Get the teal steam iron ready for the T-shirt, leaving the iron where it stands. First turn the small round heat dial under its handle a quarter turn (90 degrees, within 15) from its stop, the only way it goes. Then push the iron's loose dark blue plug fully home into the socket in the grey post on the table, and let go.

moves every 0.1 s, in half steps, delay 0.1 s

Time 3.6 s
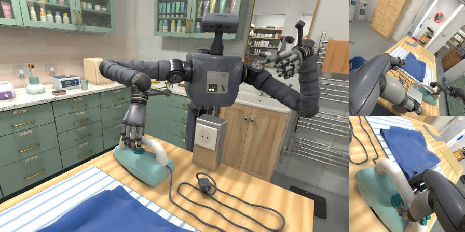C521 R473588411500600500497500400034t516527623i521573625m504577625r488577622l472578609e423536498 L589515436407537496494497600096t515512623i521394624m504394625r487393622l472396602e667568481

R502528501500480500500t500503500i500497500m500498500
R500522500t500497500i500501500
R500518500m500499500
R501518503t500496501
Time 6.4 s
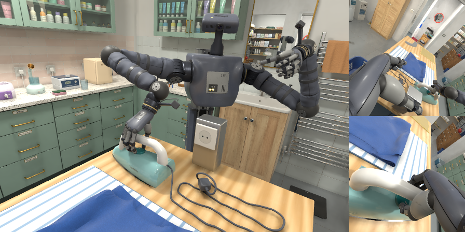C521 R474592411500600500433500426036t515524624i521574625m504575625r488575622l472576610e432520480 L589515436407537496494497600096t515512623i521394624m504394625r487393622l472396602e667568481

R500496500500458500500t500493500
R499498502500448500500t500499500i501500500
R499498502498446499500i500499500
R500500500500444500500t500502500
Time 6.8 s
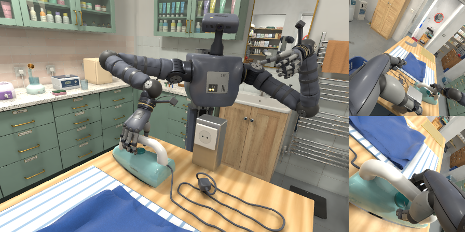C521 R473592411500600500459500409049t515514624i521578625m504577625r488578622l472581610e428525488 L589515436407537496494497600096t515512623i521394624m504394625r487393622l472396602e667568481

R501500498500444500500
R500500500500446500500
R499500502499450502500
R500500500497468501500
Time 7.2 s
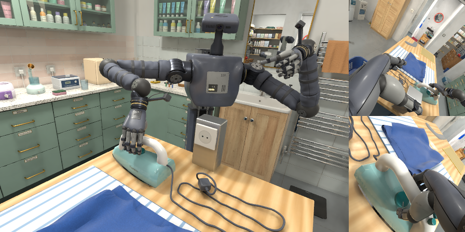C521 R473592411500600500499500400047t515516624i521577625m504577625r488578622l472581610e424536498 L589515436407537496494497600096t515512623i521394624m504394625r487393622l472396602e667568481

R500500500498488499500
R500500500
hold
R500502500t500504500i500496500m500496500r500496500l500497500
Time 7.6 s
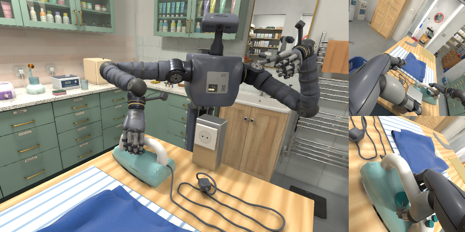C521 R473592411500600499509499400047t515516624i521577625m504577625r488578622l472581610e423539500 L589515436407537496494497600096t515512623i521394624m504394625r487393622l472396602e667568481

R500508500502500501500t500507500m500498500l500495500
R501514503t502528494i500486498m500492498r500496500
R502516501t500506499i500497499m500498499
R502514501t500497500i500501500m500499500
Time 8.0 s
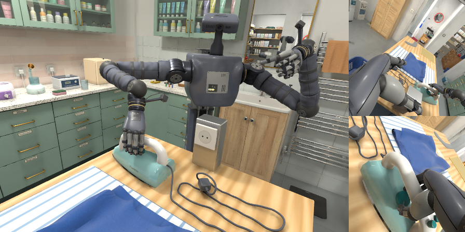C521 R474593411500600500509500400033t515524624i521572625m504572624r488574622l472576610e423538500 L589515436407537496494497600096t515512623i521394624m504394625r487393622l472396602e667568481

R500516500t500497501m500498501r500496500l500497500
Rt500498501i501502501m500497501r500495500
Rt500499500m500496500r500495500l500496500
Rt501513498i500498501m500498500l500496500
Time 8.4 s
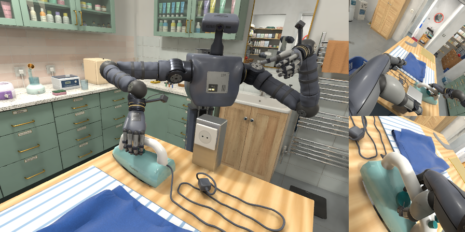C521 R474593410500600499509499400037t515520625i521570624m504571625r488570622l472573610e423539500 L589515436407537496494497600096t515512623i521394624m504394625r487393622l472396602e667568481

Rt504537487i500485496m500492497
Rt507554471i499473490m501485494
R499514502504504501500t509557465i499469487m501484493
R498514499504518501500t509556465i500467487m501482494r500498500l500498500
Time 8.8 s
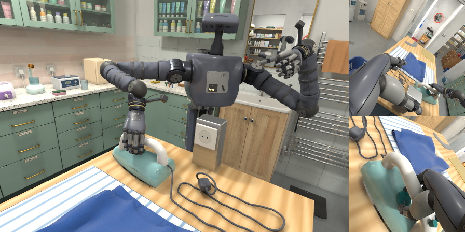C521 R474593411500600499508499400030t515525624i520570624m504570624r488568622l472570610e423539500 L589515437407537496494497600096t515512623i521394624m504394625r487393622l472396602e667568481

R501514498502532501500t508553468i497469488m501482494
R502514501502538501500t508548474i494474491m501484495
R500520500502540501500t509536482i496481494m500487496
R497520501502542501500t508530487i492488496m500489496e514466465
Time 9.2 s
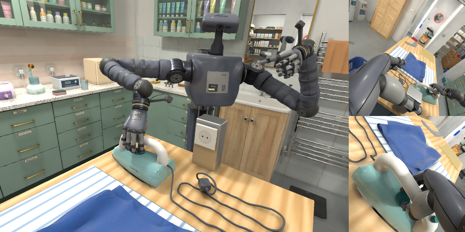C521 R474592411500600499485499401021t510532622i527564624m504570625r488566622l472568610e424534496 L589515437407537496494498600096t515512623i521394624m504394625r487393622l472396602e667568481

R496522501503544499500t507523491i495490497m501492497e518472460
R494522500504542499500t506515495i497494498m501494498
R493522502504542499500t505507499i498498500m501496500
R493522502504544499500t504501500i498501500m501498500
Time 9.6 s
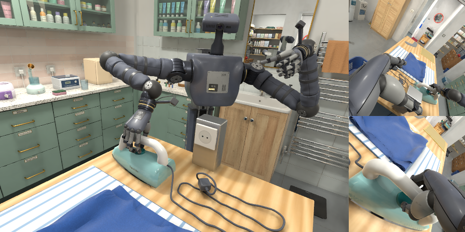C521 R474592411500600498455499411022t512531622i523567624m503570625r488566622l472568610e427527489 L589515437407537496494498600096t515512623i521394624m504394625r487393622l472396602e667568481

R495522503504544499500t503499501
R496522501504542501500
R495522503502540501500t502506499i499497500m501496499l500499500
R496522505503526499500t503518494i499492498m501494498l500498499
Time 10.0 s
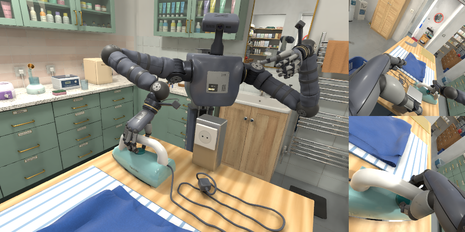C521 R474592410500600499430499428024t513529623i521567624m504569625r488566622l473571610e433520480 L589515437407537496494497600096t515512623i521394624m504394625r487393622l472396602e667568481

Ri500492498l499497500
R497518508t502506499i500498500m500498500l499498500
R497512508t500499500i500501500m500501500r500501500l499500501
R498504506t500497500i500503500m500502500r500502500l499501500
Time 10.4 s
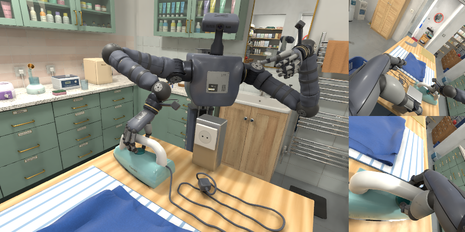C521 R474592410501600500425500433024t513530623i521567624m504570625r488566622l475573609e434518478 L589515436407537496494497600096t515512623i521394624m504394625r487393622l472396602e667568481

R499498504t500495500i500504500m500504500r500504500l499502500
R499496504t500494500i500505500m500505500r500505500l499504500
Rt501489501i500508501m500506500r500510500l499507500
Ri500506501l498507500
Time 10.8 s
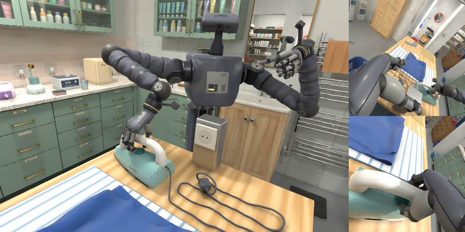C521 R474592411500600500425501434034t513525623i521572624m504574625r488571622l474577609e434518478 L589515436407537496494497600096t515512623i521394624m504394625r487393622l472396602e667568481

Rt501494501l499504500
Rt501495501i500503500m500503500r500504500
R500496500500494500500t501490501i500510500m500509500r500509500l500507500
R500492500500484500500r500509500
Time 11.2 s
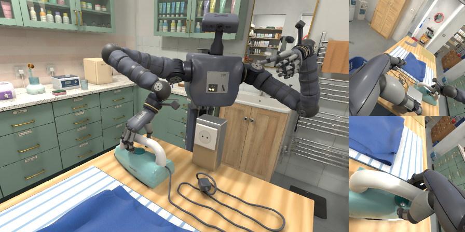C521 R474592411500600500425500434049t515515624i521578625m504579625r488579622l473583610e434518478 L589515436407537496494497600096t515512623i521394624m504394625r487393622l472396602e667568481

R498486499500474500500
R497476501500468500500t500497500
R497458501500474500500
R498440499500482500500
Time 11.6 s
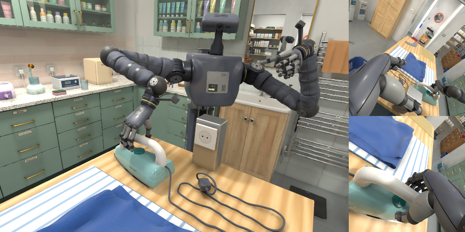C521 R473587411500600500439501420064t515508625i521586625m504586625r488587622l472589609e431520484 L589515436407537496494497600096t515512623i521394624m504394625r487393622l472396602e667568481

R500428500499490502500
R502424501499492502500
R504432501497486503500
R503448503496476507500
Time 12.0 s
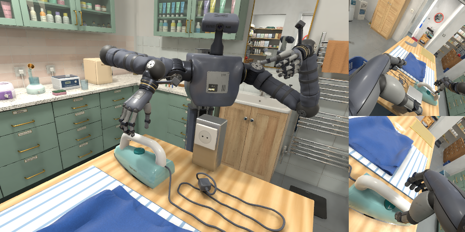C521 R473572411499600500447499415065t515507625i521586625m504586625r488587622l472589609e429520488 L589515436407537496494497600096t515512623i521394624m504394625r487393622l472396602e667568481

R503470505494468511500
R503484505492466510500
R503492505492466510500
R505496504492466510500
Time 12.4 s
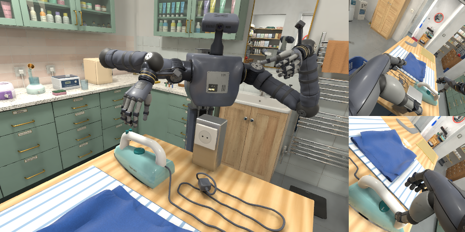C521 R474565411493600494469492405065t515507625i521586625m504586625r488587622l472589609e426524493 L589515436407537496494497600096t515512623i521394624m504394625r487393622l472396602e667568481

R505496504492466510500
R504496506494466511500
R503494505492466512500
R503494505492464510500
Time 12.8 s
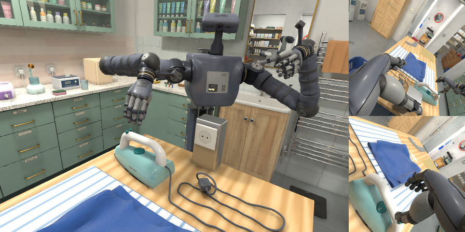C521 R474564412487598486495485401065t515507625i521586625m504586625r488587622l473589609e424532498 L589515436407537496494497600096t515512623i521394624m504394625r487393622l472396602e667568481

R504496506492464510500
R503496505492466510500
R502496507494466511500
R502494507494466511500e501528517
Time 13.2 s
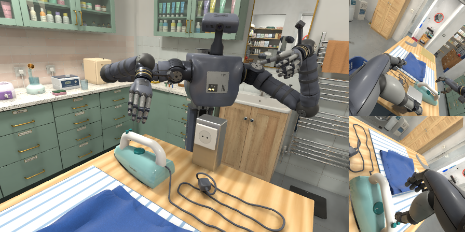C521 R475563413484596476523480405065t515507625i521586625m504586625r488587622l473589609e423543503 L589515436407537496494497600096t515512623i521394624m504394625r487393622l472396602e667568481

R503494505492466512500
R503496505492466512500
R505496504494464511500
R506496502494464511500
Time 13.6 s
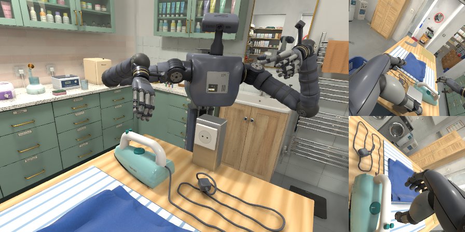C521 R476562414484593467549478415065t515507625i521586625m504586625r488587622l473589609e423549506 L589515436407537496494497600096t515512623i521394624m504394625r487393622l472396602e667568481

R508498501492466510500
R513498498492466512500
R519500494492466512500
R525502489494466513500
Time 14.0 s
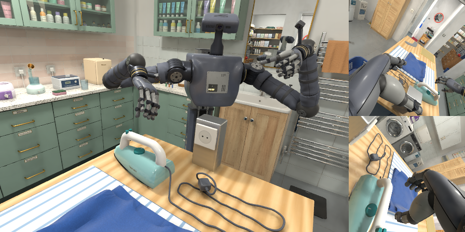C521 R478561413486589458571479432065t515507625i521586625m504586625r488587622l473589609e423552508 L589515436407537496494497600096t515512623i521394624m504394625r487393622l472396602e667568481

R534504482494466513500
R545506473492466512500
R561510464489466513500
R572514455489468513500
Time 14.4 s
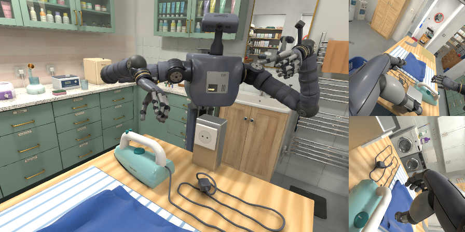C521 R487562408489585449587484454065t515507625i521586625m504586625r488587622l473589609e423544503 L589515436407537496494497600096t515512623i521394624m504394625r487393622l472396602e667568481

R578518450491468514500e527384431
R578520450491466514500e543398422
R579528453489466513500e550424420
R577538454489468513500e555450417
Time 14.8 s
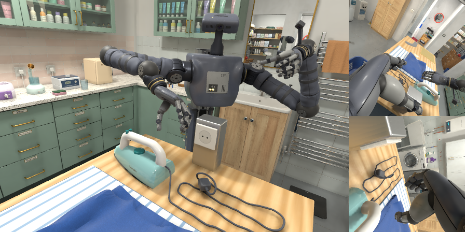C521 R503566396494580441597492478065t515507625i521586625m504586625r488587622l473589609e428520489 L589515436407537496494497600096t515512623i521394624m504394625r487393622l472396602e667568481

R575552458489468513500
R575560460489468513500
R572568463489468513500
R567570465492470512500e558518427
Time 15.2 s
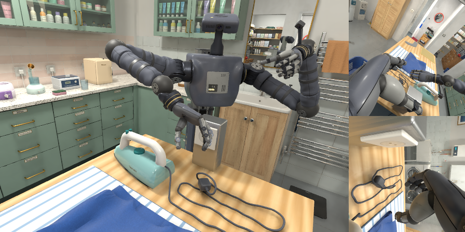C521 R520577387500575434600502502065t515507625i521586625m504586625r488587622l472589609e441513471 L589515436407537496494497600096t515512623i521394624m504394625r487393622l472396602e667568481

R553558474493476508500e551514443
R538540481494482506500e536514462
R520522492e517512482
hold
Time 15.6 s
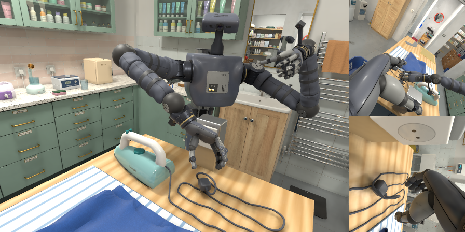C521 R530588381506572431598509518065t515507625i521586625m504586625r488587622l473589609e451517458 L589515436407537496494497600096t515512623i521394624m504394625r487393622l472396602e667568481

hold
hold
hold
R500500500
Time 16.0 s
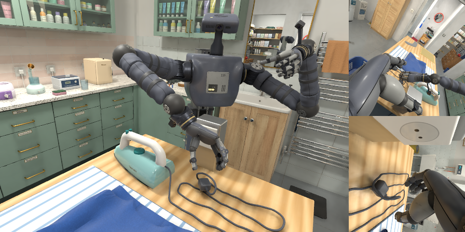C521 R530589381506572431598509518065t515507625i521586625m504586625r488587622l473589609e452517457 L589515436407537496494497600096t515512623i521394624m504394625r487393622l472396602e667568481

R497502497497502501500
R494506492497506503500e508492496
R493506489495508503500e510490495
R494508487493510502500e512486496
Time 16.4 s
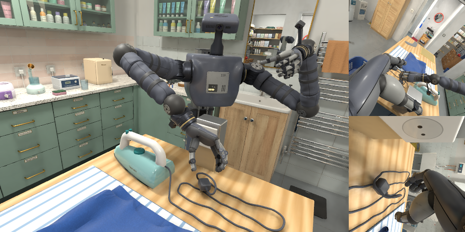C521 R529589380503571430598510515065t515507625i521586625m504586625r488587622l473589609e453517457 L589515436407537496494497600096t515512623i521394624m504394625r487393622l472396602e667568481

R496506488494510500500e515482494
R497504491494506498500e516480495
R500504494493502496500e518476496
R502504501
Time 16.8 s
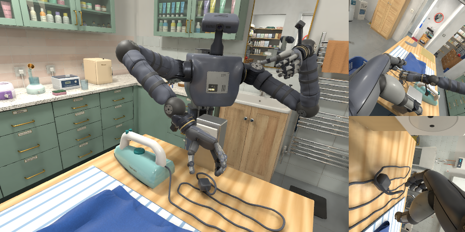C521 R528591377499568426599510509065t515507625i521586625m504586625r488587622l473589609e456513456 L589515436407537496494497600096t515512623i521394624m504394625r487393622l472396602e667568481

R504504508499498496500e518478498
R504506512502494494500e518478498
R505510516504492495500
R502510518507492498500e513484498
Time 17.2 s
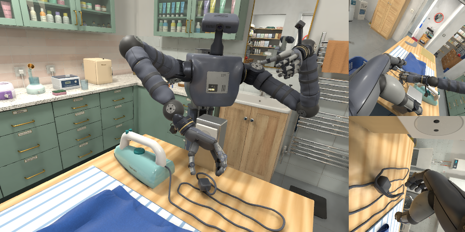C521 R529592379504567426599507511065t515507625i521586625m504586625r488587622l473589609e459509455 L589515436407537496494497600096t515512623i521394624m504394625r487393622l472396602e667568481

R501508515506494500500
R500506513504496499500
hold
R499500502502500501500
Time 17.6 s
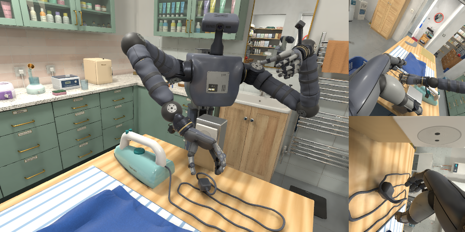C521 R530594382508570429599505516065t515507625i521586625m504586625r488587622l473589609e461506455 L589515436407537496494497600096t515512623i521394624m504394625r487393622l472396602e667568481

R500500500
hold
hold
R499508502t500501500i500499500m500499500r500499500l500499500
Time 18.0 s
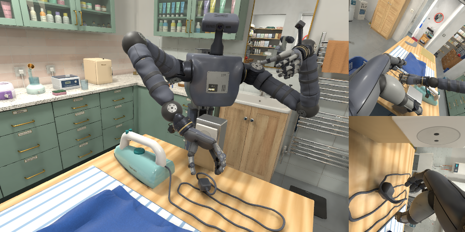C521 R530594382507570429599506516065t515507625i521586625m504586625r488587622l473589609e462505454 L589515436407537496494497600096t515512623i521394624m504394625r487393622l472396602e667568481

R496518505t500501500m500500501r500498500l500498500
R496528505498500499500t500508500i500495500m500498500
R498534506t500503500i500497500m500497500r500497500l500498500
R498536506t500509499i500494500
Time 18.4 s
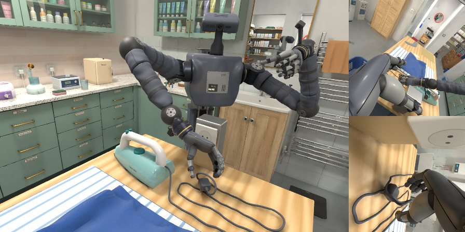C521 R529598383507570429599506516059t515511625i521583625m504585625r488586622l473587609e459510454 L589515436407537496494497600096t515512623i521394624m504394625r487393622l472396602e667568481

R500534506t501520497i499488499m500493499r500496500l500496500
R502530507501500498500t500503500i500498500m500499500e505518491
R503522505t501511499i500493500m500494500r500496500l500496500e521492488
R502514501t499491501i500503501m500498501e520488490
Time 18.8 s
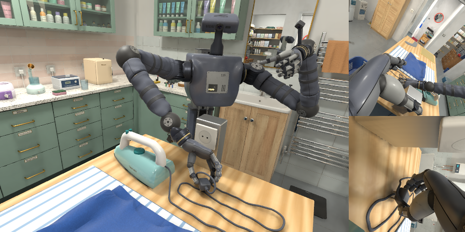C521 R529605384508570429599505516042t515522624i521576625m504580625r488581622l473583609e457518453 L589515436407537496494497600096t515512623i521394624m504394625r487393622l472396602e667568481

R502510501e508500494
R502504501e501504498
Re500502500
hold
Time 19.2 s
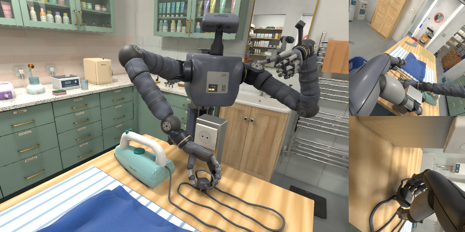C521 R530607384508570429599505516047t515516624i521578626m504578626r488579622l473581609e459517452 L589515436407537496494497600096t515512623i521394624m504394625r487393622l472396602e667568481

Rt501501500i500499500m500499500r500498500l500499500e500500500
R502500501499500502500e500498500
R502500501
hold
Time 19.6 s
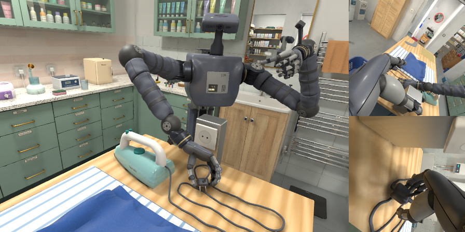C521 R530607384507570429599505516046t515516624i521577626m504577626r488578622l473580609e459517452 L589515436407537496494497600096t515512623i521394624m504394625r487393622l472396602e667568481

hold
Rt500504500i500495500m500495500r500495500l499497500
Ri500494500
Rt500504500i500494500m500494500r500494500l500496500
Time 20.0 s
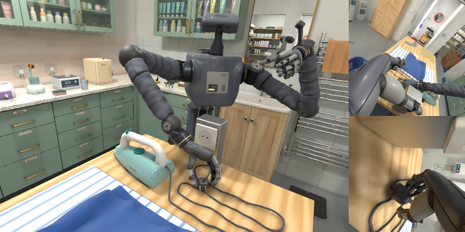C521 R530607384507570429599505516042t515518624i521574626m504574626r488575622l473578609e459517452 L589515436407537496494497600096t515512623i521394624m504394625r487393622l472396602e667568481

Rt500504500i500494500m500494500r500494500l500496500
Ri500494500m500494500r500494500l500496500
Rt500499500i500499500m500494500r500494500l500496500
Rm500494500r500494500l500495500
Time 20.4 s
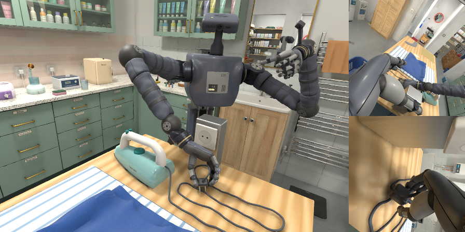C521 R530607384507570429599505516033t515520624i521569626m504567626r488568622l472574609e459517452 L589515436407537496494497600096t515512623i521394624m504394625r487393622l472396602e667568481

Rm500494500r500494500l500495500
Rm500494500r500494500l500495500
Rm500494499r500494500l500495500
Rm500494499r500494500l500494500
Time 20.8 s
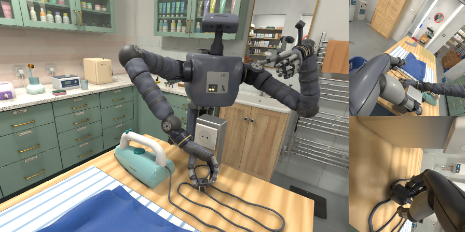C521 R530607384507570429599505516031t515519624i521570626m504560626r488560622l472568609e459517452 L589515436407537496494497600096t515512623i521394624m504394625r487393622l472396602e667568481

Rm500494500r500494500l500494500
Rr500494500l500494500
Rm500495500l500494500
Rt502526494i500485496m500495497r500502499l500496500
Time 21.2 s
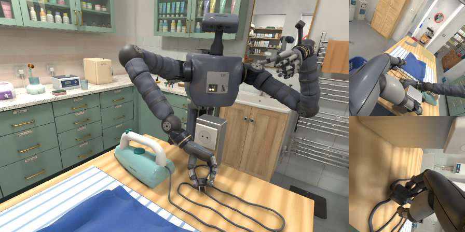C521 R530607384507570429599505516028t515519624i521570626m504553626r488553622l472560610e459517452 L589515436407537496494497600096t515512623i521394624m504394625r487393622l472396602e667568481

Rt505548480i499473490m501489493r500503499
Rt508559464i499464483m501485490
Rt509558463i499462483m501484491r500499500l500498500
Rm500483490r500497500l500497500
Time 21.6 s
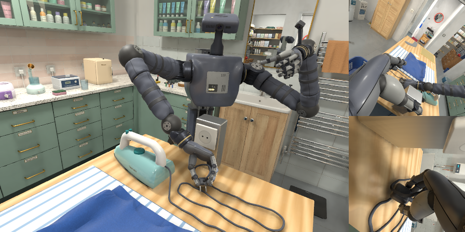C521 R530607384507570429599505516019t513527623i521570626m505551624r488555621l472557610e459517452 L589515436407537496494497600096t515512623i521394624m504394625r487393622l472396602e667568481

Rt511556463i499459482m501482490l500496500
Ri499457481m502481489r500497500l501496499
Rt510555465i499460483m501482490l501497499
Rt508545478i499469489m501493495r499506502l499505501
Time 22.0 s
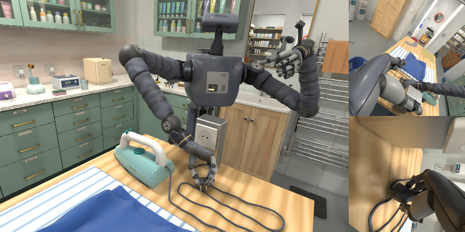C521 R530607384508570429599505516019t513527623i521571626m504550625r488551621l472554609e459517452 L589515436407537496494497600096t515512623i521394624m504394625r487393622l472396602e667568481

Rt503515497i499492498m500512500r499519502l498518502
Rt502487501i499508499m500525500r500529500l500527500
Rt502482501i499510499m499529500r501522499l501522498
Rt502481501i500509499l502514498
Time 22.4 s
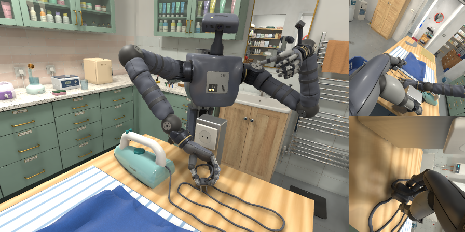C521 R530607384507570429599505516033t514523624i521575626m504568625r487574623l471576611e459517452 L589515436407537496494497600096t515512623i521394624m504394625r487393622l472396602e667568481

Rt501491500i500505500m500509500r500505499l501505499
Rt500499500i500501500m500501500
Rt500502500i500499500
hold
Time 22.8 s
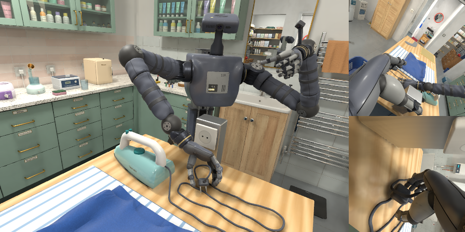C521 R530607384507570429599505516057t515511624i521582625m504582625r487582621l473584609e459517452 L589515436407537496494497600096t515512623i521394624m504394625r487393622l472396602e667568481

hold
R501502504506502500500
R501504511514502503500e530470491
R499506515518502504500e553450488
